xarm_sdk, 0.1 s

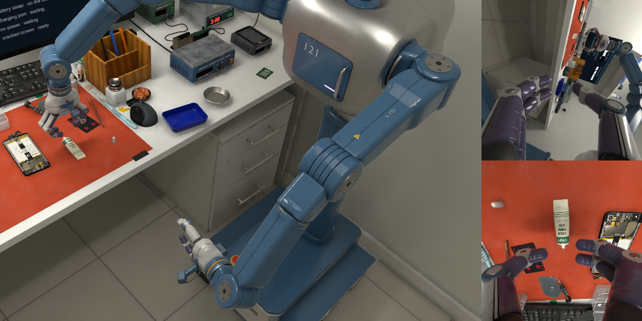R 578 -517 822, 0 -3 -100, 100 -2 0, 38, tips 0 -28 129, 12 27 131, -12 27 131. L 564 -24 842, -22 -94 -27, 15 -30 94, 30, tips 0 24 146, 12 -23 147, -12 -23 147. Camera 1041 473 1804, -56 -43 -71, -69 71 12
right.set_servo_cartesian([578.2, -517.4, 822.2, 179.9, 1.6, 88.9])
right.set_gripper_position(255)
right.move_thumb(0.0, -28.1, 129.3)
right.move_index(11.5, 26.8, 130.9)
right.move_middle(-11.5, 27.0, 130.9)
left.set_servo_cartesian([564.2, -24.1, 842.3, 105.9, 12.0, -9.8])
left.set_gripper_position(202)
left.move_thumb(0.0, 24.3, 145.6)
left.move_index(11.5, -22.8, 146.7)
left.move_middle(-11.5, -22.8, 146.7)

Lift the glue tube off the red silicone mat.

right.set_servo_cartesian([579.3, -518.1, 798.2, 180.0, 1.7, 89.2])
right.set_gripper_position(258)
right.move_thumb(0.0, -28.6, 129.1)
right.move_index(11.5, 26.4, 130.7)
right.move_middle(-11.5, 26.5, 130.7)
left.set_servo_cartesian([564.3, -24.2, 842.2, 105.9, 12.0, -9.8])
left.move_thumb(0.0, 24.2, 146.0)
left.move_index(11.5, -22.6, 146.2)
left.move_middle(-11.5, -22.6, 146.2)
